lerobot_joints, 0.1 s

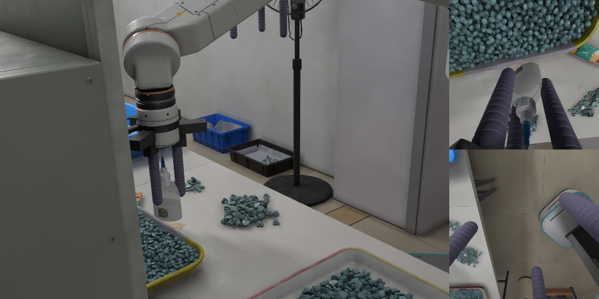R joints 130 11 63 83 102 96 -150, 591 38 274, 0 0 -100, 0 -100 0, 116. L joints 112 2 -41 59 63 -78 29, 721 497 69, 0 0 -100, 74 -68 0, 37. Torso joints 632. Camera 484 1274 446, 15 -92 -35, -99 -15 -5
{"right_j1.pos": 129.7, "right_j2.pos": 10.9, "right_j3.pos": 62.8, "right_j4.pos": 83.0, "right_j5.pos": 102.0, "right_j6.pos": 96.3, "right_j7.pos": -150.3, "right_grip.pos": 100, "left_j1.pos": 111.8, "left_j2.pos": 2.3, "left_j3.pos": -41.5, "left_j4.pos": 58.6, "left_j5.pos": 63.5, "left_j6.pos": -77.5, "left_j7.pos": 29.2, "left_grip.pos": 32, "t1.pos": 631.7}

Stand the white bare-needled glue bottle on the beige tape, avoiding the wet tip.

{"right_j1.pos": 129.7, "right_j2.pos": 10.9, "right_j3.pos": 62.8, "right_j4.pos": 82.9, "right_j5.pos": 102.0, "right_j6.pos": 96.4, "right_j7.pos": -150.5, "right_grip.pos": 100, "left_j1.pos": 110.5, "left_j2.pos": 2.0, "left_j3.pos": -42.3, "left_j4.pos": 58.5, "left_j5.pos": 65.0, "left_j6.pos": -76.9, "left_j7.pos": 28.3, "left_grip.pos": 31, "t1.pos": 631.0}
